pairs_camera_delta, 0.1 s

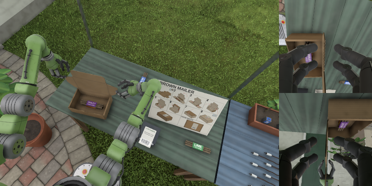R -123 -21 1027, -81 7 58, -23 87 -43, 30, tips 18 -23 147, 18 23 147, -18 23 146, -18 -23 147. L -477 -127 1005, 12 46 88, 23 -87 43, 29, tips 18 23 147, 18 -22 146, -18 -23 146, -18 23 146. Base. Camera 1079, 3 -48 -88

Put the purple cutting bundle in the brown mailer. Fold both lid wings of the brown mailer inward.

R: position x=+0 y=+0 z=+1 rotation rx=-0.1 ry=-0.1 rz=+0.0 grip=+1 thumb thumb_x=+0 thumb_y=-1 thumb_z=+0 index index_x=+0 index_y=+0 index_z=+0 middle middle_x=+0 middle_y=+1 middle_z=+0 ring ring_x=+0 ring_y=+1 ring_z=+0 | L: position x=+0 y=+0 z=+1 grip=-1 index index_x=+0 index_y=+0 index_z=+0 middle middle_x=+0 middle_y=+0 middle_z=+0 ring ring_x=+0 ring_y=+0 ring_z=+0 | base forward=+0 left=+0 turn_left=+0.0
